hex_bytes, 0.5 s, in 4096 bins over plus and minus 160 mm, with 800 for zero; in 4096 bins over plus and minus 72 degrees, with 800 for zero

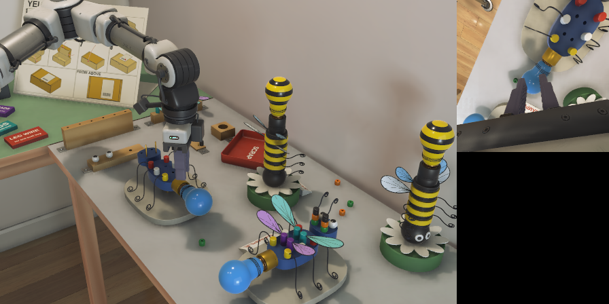R -93 595 930, 0 100 -1, 13 1 99, 22. Base. Camera 1493, 0 51 86, 100 0 0

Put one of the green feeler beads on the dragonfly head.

5D15A1A2F803800D49CC3800800800
